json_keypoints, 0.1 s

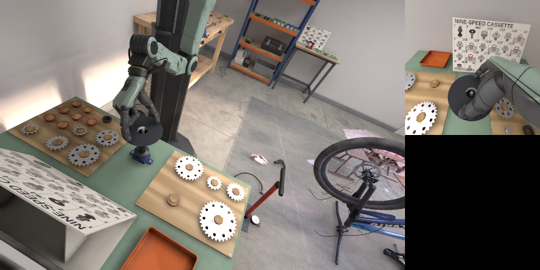R 443 -317 169, 39 29 -88, 44 -89 -11, 71, tips 19 -5 149, 19 116 150, 8 54 75, -14 51 68. Base. Camera 900 -448 637, -55 48 -68, 43 87 26
{"arm": {"points": [397.1, -352.2, 274.2, 423.4, -276.5, 174.0, 463.1, -357.6, 164.4], "thumb": [19.5, -5.1, 148.5], "index": [19.2, 115.7, 149.9], "middle": [7.9, 54.0, 75.4], "ring": [-13.6, 50.8, 67.7]}, "base": [0.0, 0.0, 0.000]}

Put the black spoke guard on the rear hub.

{"arm": {"points": [397.0, -352.2, 272.1, 426.9, -283.5, 171.1, 459.7, -350.8, 163.1], "thumb": [19.5, 6.0, 149.9], "index": [19.3, 105.7, 151.3], "middle": [7.9, 54.0, 75.3], "ring": [-13.5, 50.3, 68.5]}, "base": [0.1, 0.0, 0.000]}
